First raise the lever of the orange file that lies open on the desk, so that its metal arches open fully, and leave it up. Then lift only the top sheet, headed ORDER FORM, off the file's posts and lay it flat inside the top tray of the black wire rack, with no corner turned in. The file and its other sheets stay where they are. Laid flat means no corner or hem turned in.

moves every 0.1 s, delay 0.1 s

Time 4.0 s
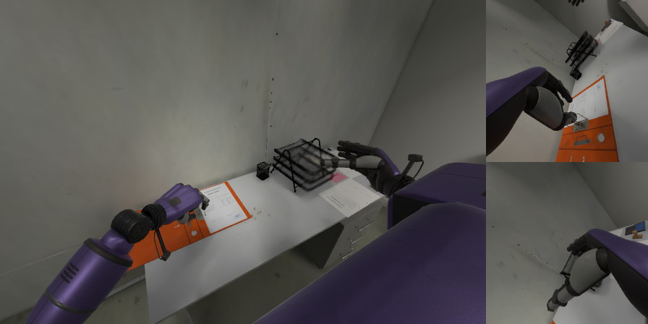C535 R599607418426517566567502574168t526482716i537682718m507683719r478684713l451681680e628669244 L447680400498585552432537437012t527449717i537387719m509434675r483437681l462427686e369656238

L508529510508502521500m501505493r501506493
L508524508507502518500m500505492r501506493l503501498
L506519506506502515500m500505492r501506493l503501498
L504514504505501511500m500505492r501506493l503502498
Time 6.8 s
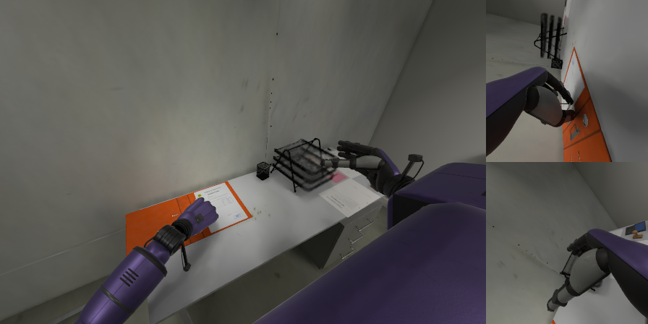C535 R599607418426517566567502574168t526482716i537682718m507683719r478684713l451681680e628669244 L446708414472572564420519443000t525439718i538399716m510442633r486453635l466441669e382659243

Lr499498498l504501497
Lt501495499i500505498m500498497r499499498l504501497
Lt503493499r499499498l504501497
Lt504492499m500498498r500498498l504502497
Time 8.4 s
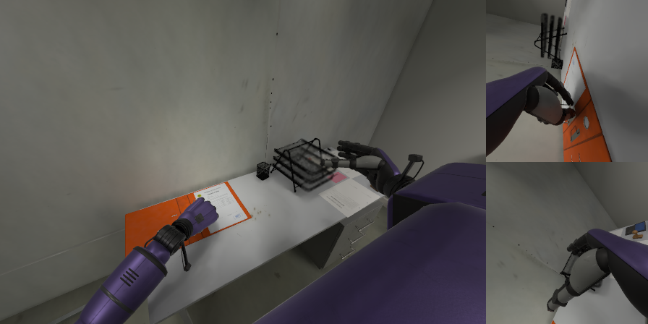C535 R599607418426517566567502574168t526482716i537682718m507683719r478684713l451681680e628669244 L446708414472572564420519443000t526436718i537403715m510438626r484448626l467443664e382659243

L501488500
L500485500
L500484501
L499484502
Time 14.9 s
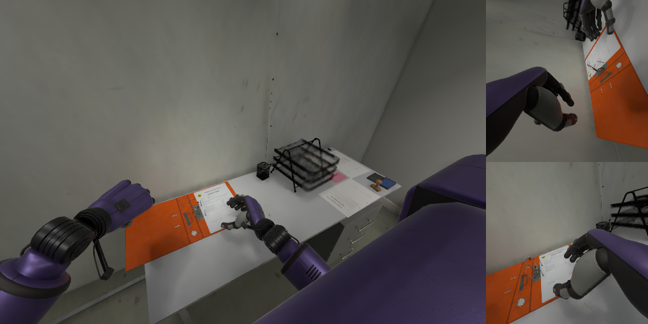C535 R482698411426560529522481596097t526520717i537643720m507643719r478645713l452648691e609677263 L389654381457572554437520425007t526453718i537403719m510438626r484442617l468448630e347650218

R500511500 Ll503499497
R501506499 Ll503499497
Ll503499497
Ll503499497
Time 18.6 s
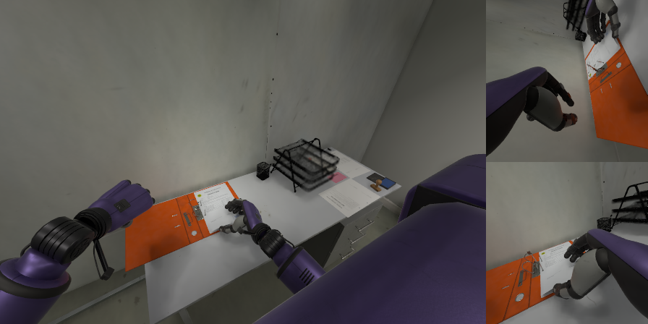C535 R479703410426561530523481595097t526520717i537643720m507643719r478645713l452648691e607678263 L389654381457572554437520425007t526453718i537403719m510438626r484442617l466441609e347650218

R495500497e499500516
R495499497e498500516
R496499497e496501514
R495499497e494502512
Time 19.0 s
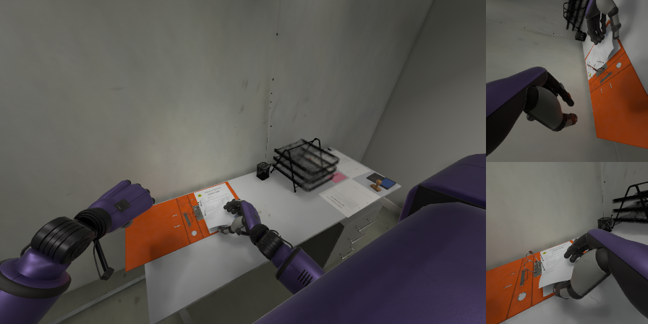C535 R477703409426561530523481595097t526520717i537643720m507643719r478645713l452648691e608677264 L389654381457572554437520425007t526453718i537403719m510438626r484442617l466441609e347650218

R495500497
R496500497500500500500
R496499499500504500500e479504501
R495499502500508501500e467506495
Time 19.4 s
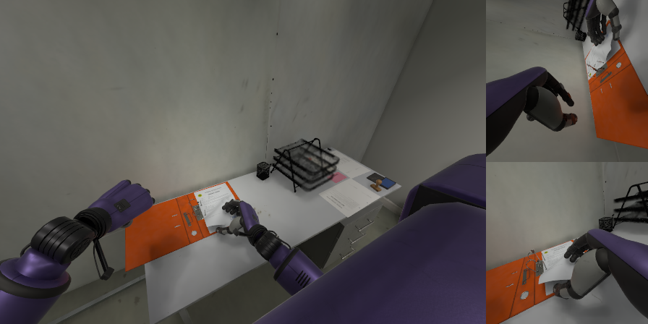C535 R475703409427561532525481595097t526520717i537643720m507643719r478645713l452648691e604678263 L389654381457572554437520425007t526453718i537403719m510438626r484442617l466441609e347650218

R494500504500511501500e458507492
R493500505500512500500e454506493
R493500505500512500500e455504497
R494500506500512500500e461503503
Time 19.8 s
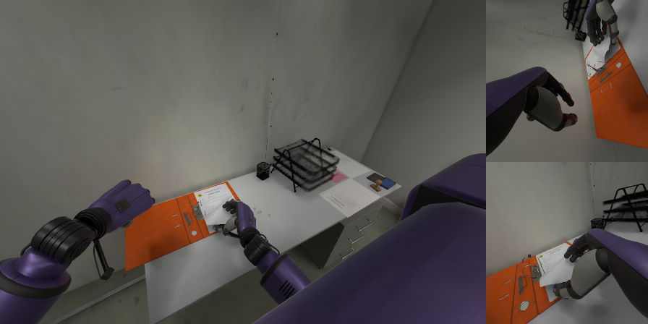C535 R473703412432560542539480590097t526520717i537643720m507643719r478645713l452648691e593680257 L389654381457572554437520424007t526453718i537403719m510438626r484442617l466441609e347650218

R496500505500510500500l500500499e470502508
R497499503500507500500e479501511
hold
Rl500501500
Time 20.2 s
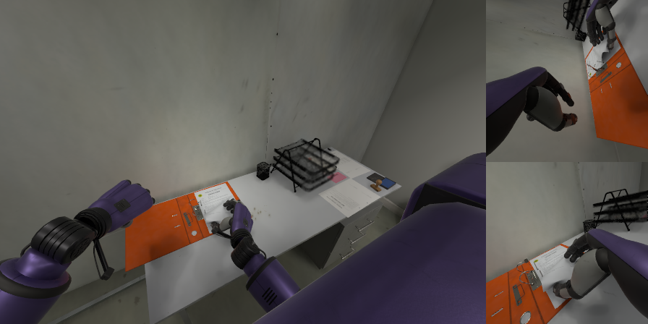C535 R472703415439560551551480584097t526520717i537643720m507643719r478645713l452647690e581681255 L389654381457572554437520425007t526453718i537403719m510438626r484442617l466441609e347650218

hold
Rl500500501
R500499499t500505500i500496500m500496500r500496500l500493501
R500498499501499499500i500495500m500495500r500495500e502501516
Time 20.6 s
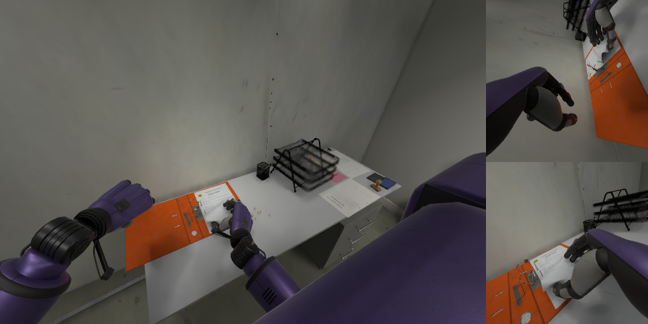C535 R472703415439560551550480584096t526521718i537643720m507643719r478644713l452647691e581681256 L389654381457572554437520425007t526453718i537403719m510438626r484442617l466441609e347650218

R499498499503497497500t500505500m500495500r500495500l500496500e510501522
R500497499504495496500t500504500i500495500m500495500r500495500l500496500e515500525
R500497499505495496500t500504500i500495500m500495500r500495500e519500527
R500496499505495495500t500504500i500495500m500495500r500495500l500496500e523499533
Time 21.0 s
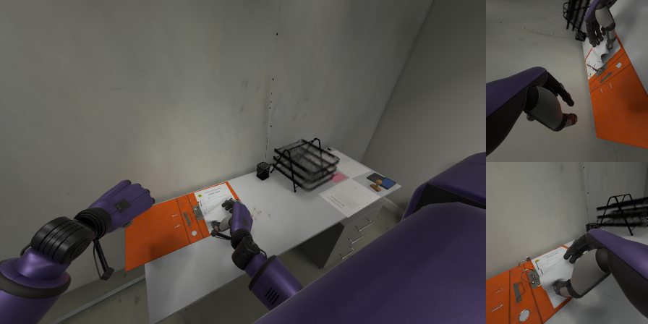C535 R471702415440561552545472585083t527527718i537636720m507636719r478637713l452640691e589680262 L389654381457572554437520425007t526453718i537403719m510438626r484442617l466441609e347650218

R499497499505493494500t500504500i500494500m500495500r500495500l499496500e527497539
R500496500506493494500t500504500i500494500m500495500r500495500e529494540
R501497499506493494500t500504500i500494500m500495500r500495500l500496500e524494534
R501497498506492494500t499504500i500494500m500495500r500495500l500496500
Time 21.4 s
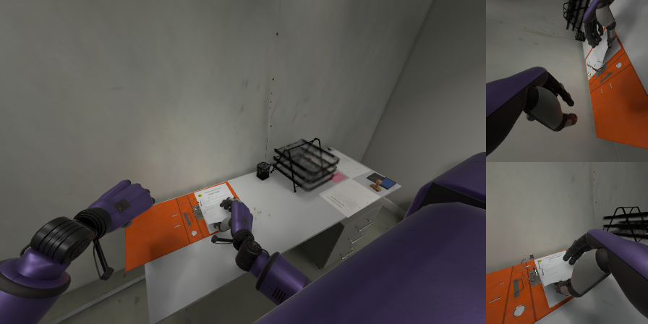C535 R471701414441562552534461585071t527532718i536629720m507629719r478631713l452636691e602679273 L389654381457572554437520425007t526453718i537403719m510438626r484442617l466441609e347650218

R500496499506492494500t499504500i500494500m500495500r500495500l500496500
R501496499507492494500t500504500i500494500m500495500r500495500l500496500
R501497498507492493500t500504500i500494500m500495500r500495500l500495500
R501498498507492493500t500504500i500494500m500495500r500495500
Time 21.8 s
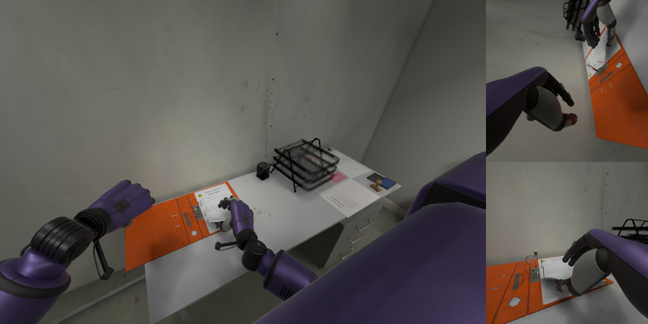C535 R471700414442563552521450584061t526536718i536622720m507624719r478625713l452631691e608677277 L389654381457572554437520425007t526453718i537403719m510438626r484442617l466441609e347650218

R501497499508492493500t500504500i500494500m500495500r500495500l500495500
R502498498508492493500t500505500i500494500m500495500r500495500l500495500e514493523
R503499498507492493500t500505500i500494500m500495500r500495500l500495500
R502499498507492493500t500505500i500494500m500495500r500495500l500495500
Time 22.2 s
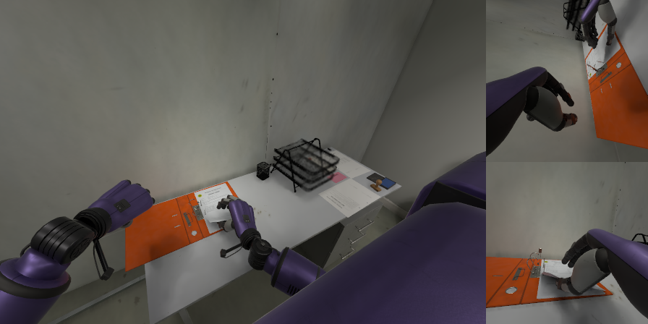C535 R472699414444564553502437578047t526542718i536613720m507616719r478618713l452624691e618673284 L389654381457572554437520425007t526453718i537403719m510438626r484442617l466441609e347650218

R502499498507492493500t500505500i500494500m500495500r500495500l500495500
R502500497507492493500t500505500i500494500m500495500r500495500l500495500
R504500497507492493500t500505500i500493500m500495500r500495500l500495500
R504500497507492494500t500505500i500493500m500495500r500495500l500495500
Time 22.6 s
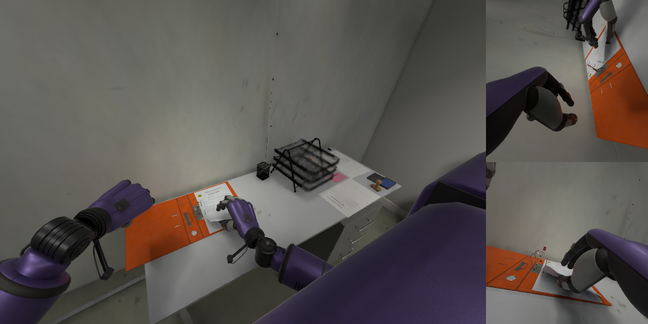C535 R473700413445565553485430569035t527547718i536606720m507610719r479612713l452618691e626669289 L389654381457572554437520425007t526453718i537403719m510438626r484442617l466441609e347650218

R503500498507493494500t500505500i500493500m500495500r500495500l500494500
R503501498506493494500t500505500i500493499m500495500r500495500l500494500
R504501498506493494500t500505500i500493499m500495500r500495500l500494500e506492519
R505501499506494495500t499505500i500494500m499495500r500495500l500494500e505492518
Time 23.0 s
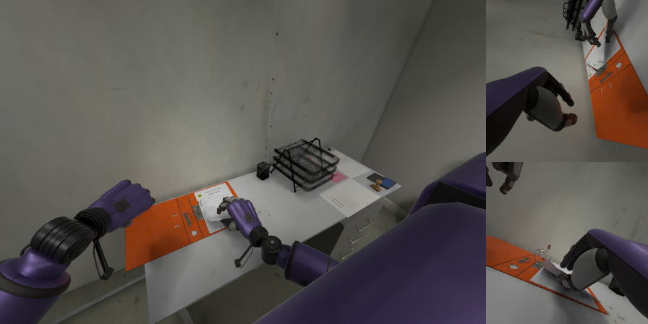C535 R474700412446564554470425559021t527554718i536597719m508604719r479605713l452610691e632666293 L389654381457572554437520425007t526453718i537403719m510438626r484442617l466441609e347650218

R504501498505494495500t499505500i500495500m499495500r500495500l500494500e503494515
R503501497505494495500t500505500i500495500m500495500r500495500l500494500e501496513
R503500498504495496500t500506500i500494500m500495500r500495500l500494500
R504499498504496496500t500506500i500495500m500495500r500495500l500494500
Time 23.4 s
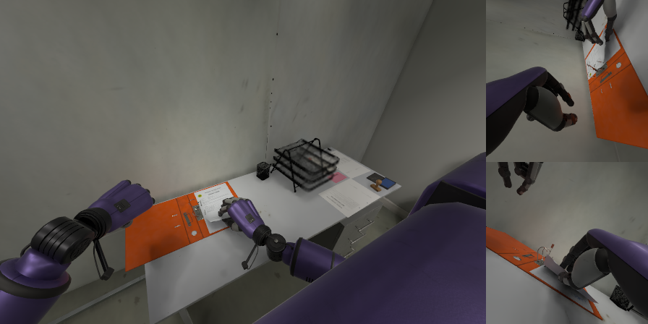C535 R476701412447564555459423550008t526560718i536591720m507597719r479599713l452603691e636663296 L389654381457572554437520425007t526453718i537403719m510438626r484442617l466441609e347650218

R504498498503497497500t500506500m500495500r500495500l500494500
R503498498502498498500t500506500m500495500r500495500l500494500
R502497498t500506500m500494500r500495500l500494500
R502497498t500507500m500494500r500495500l500495500
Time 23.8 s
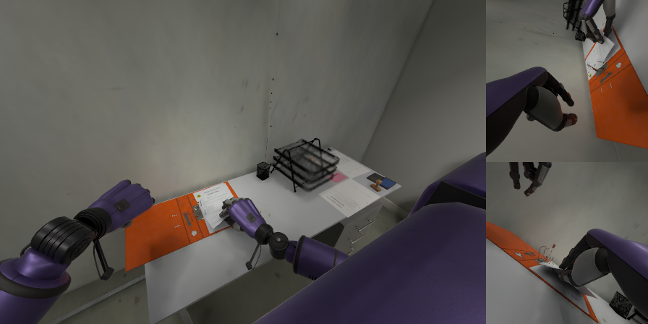C535 R477700411447564556455423546000t527565718i537589720m507591720r478593713l452595691e638661298 L389654381457572554437520425007t526453718i537403719m510438626r484442617l466441609e347650218

R502496498500500501500t500508499r500495500
R501489500502500503500t500504499m500499499e493502505
R500482503505500505500t500508498i500494498m500498499e491504504
R499475506507500506500t500511496i500493497m500497498e491502508
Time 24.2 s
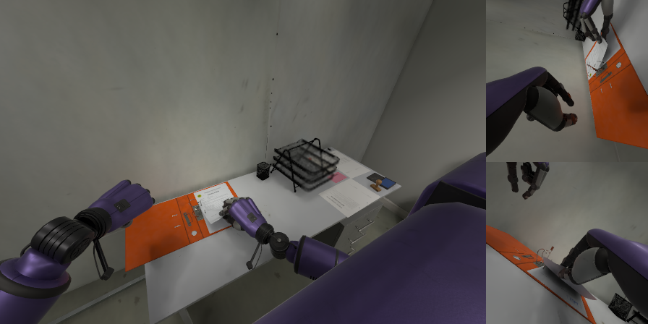C535 R477695412445560558459420543000t527567719i537590720m507588719r478588713l452592691e638661297 L389654381457572554437520425007t526453718i537403719m510438626r484442617l466441609e347650218

R499470507508500508500t500513496i499492497e493498517
R498466508508500509500e496492529
R498468507508499509500
R498467507509499509500
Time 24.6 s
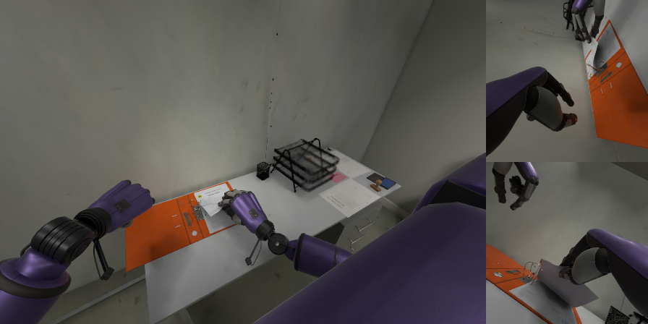C535 R476680416438544565469410532000t527569718i537590720m507586718r478588713l452592691e640658304 L389654381457572554437520425007t526453718i537403719m510438626r484442617l466441609e347650218

R498467507509499508500
R500463506508500508500
R502459504507500508500
R505454502507499507500
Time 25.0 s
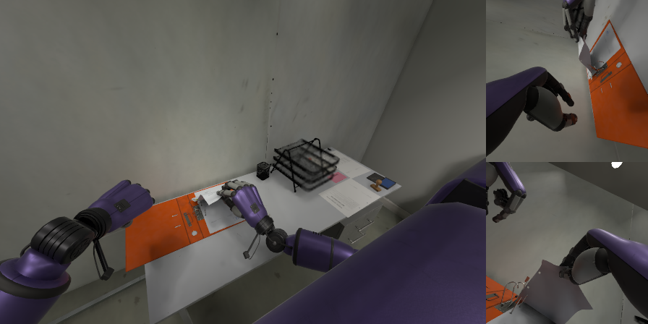C535 R475663419434528570481404520000t526569718i537590720m507586718r478588713l452592691e640655311 L389654381457572554437520425007t526453718i537403719m510438626r484442617l466441609e347650218

R506449500508499507500e496495514
R507448500508500507500
R507451500507500507500
R506459500506500507500
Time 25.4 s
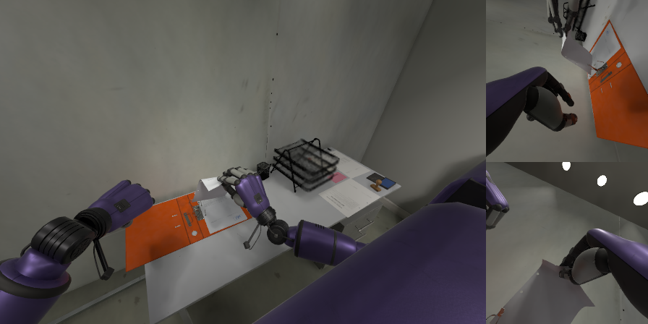C535 R478640419431513571490401509000t526569718i537590720m507586718r478588713l452592691e642651315 L389654382457572554437520425007t526453718i537403719m510438626r484442617l466441609e347650218

R504470500505500505500
R502484499
R501494499
hold
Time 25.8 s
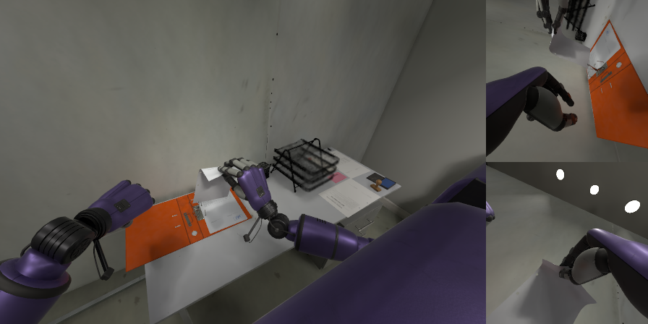C535 R479632419431508572494400505000t526569718i537590720m507586718r478588713l452592691e643650317 L389654381457572554437520425007t526453718i537403719m510438626r484442617l466441609e347650218

hold
hold
R500499499500500501500
hold
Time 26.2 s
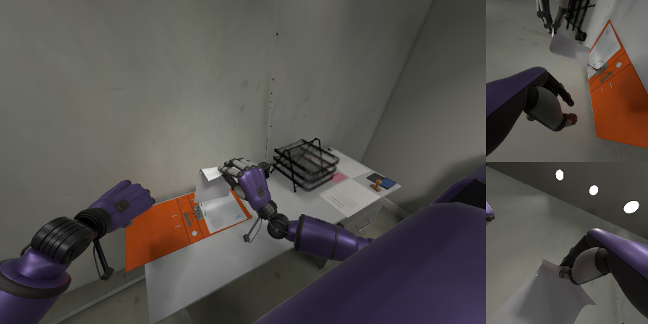C535 R479632420431507572495400505000t526569718i537590720m507586718r478588713l452592691e642650317 L389654381457572554437520425007t526453718i537403719m510438626r484442617l466441609e347650218

hold
hold
hold
hold
hold
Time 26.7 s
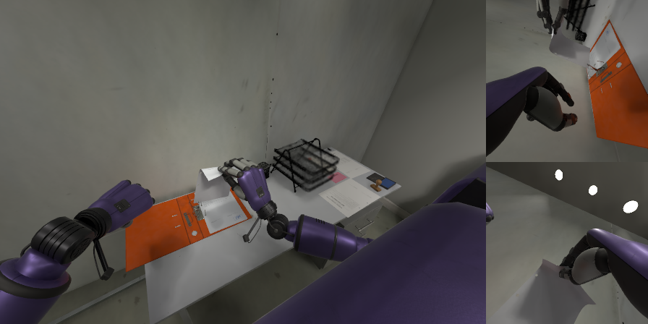C535 R479632420431507572495400505000t526569718i537590720m507586718r478588713l452592691e642650317 L389654381457572554437520425007t526453718i537403719m510438626r484442617l466441609e347650218

R511492499499501498500
R523485500496502497500
R535477500494502495500
R543473500493503494500e531482487
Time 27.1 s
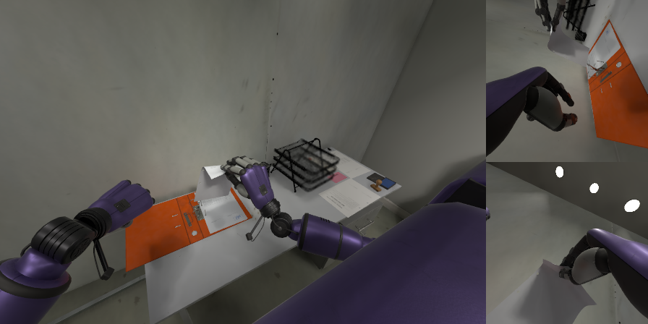C535 R485628420432513573492401510000t526569718i537590720m507586718r478588713l452592691e652646313 L389654381457572554437520425007t526453718i537403719m510438626r484442617l466441609e347650218

R546471501493504494500
R545471501494504494500
R545471501495504495500
R545472502495505495500e527471495
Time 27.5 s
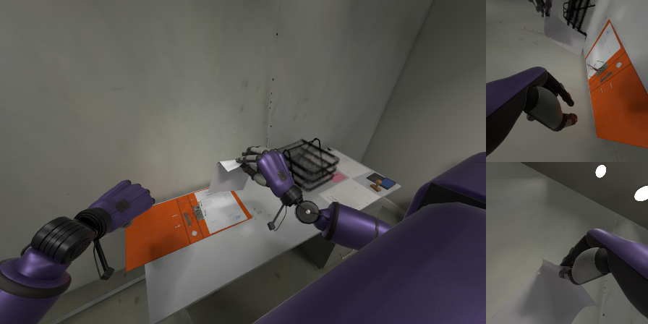C535 R505617421437529572481404523000t526569718i537590720m507586718r478588713l452592691e672628308 L389654382457572554437520425007t526453718i537403719m510438626r484442617l466441609e347650218

R543474503495505495500e522476491
R541479502497504496500e520474494
R539482503499504498500e515482491
R539486505e504507478
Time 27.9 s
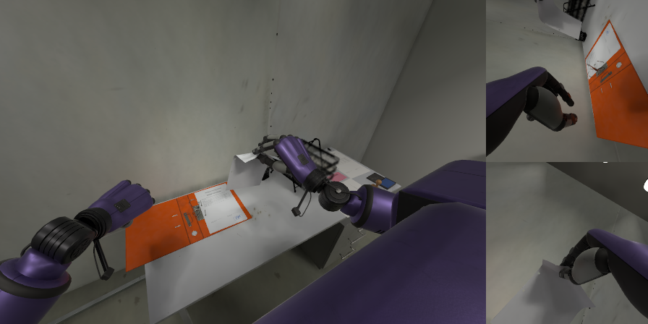C535 R522607421441541570474409531000t526569718i537591720m507586718r478588713l452592691e685611302 L389654382457572554437520425007t526453718i537403719m510438626r484442617l466441609e347650218

R542487506502503501500e493531464
R545488505503502502500e489538461
R542490505503502503500e483540467
R533495506504502504500e473548474
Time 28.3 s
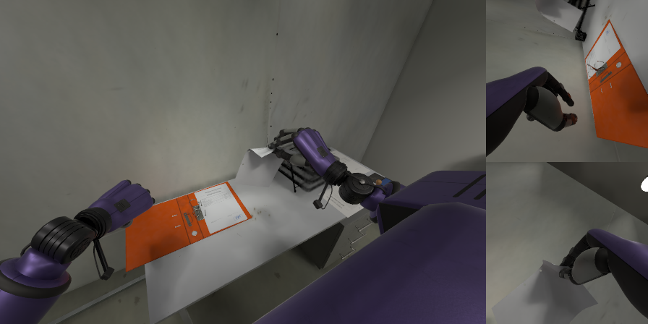C535 R537602423442540571474409531000t526569718i537591720m507586718r478588713l452592691e686618286 L389654382457572554437520425007t526453718i537403719m510438626r484442617l466441609e347650218

R526497505504501505500
R524499504504501504500
R524498503504501504500e458548490
R524498503503500504500e464536497
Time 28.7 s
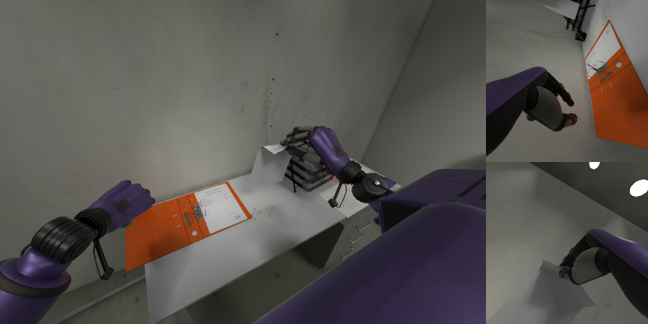C535 R550600425440535572477406526000t526569718i537591720m507586718r478588713l452592691e671640270 L389654381457572554437519425007t526453718i537403719m510438626r484442617l466441609e347650218

R531498507504499505500e464532501
R546498512505498506500e463530506
R558498516506498507500e463527515
R562498521506498507500
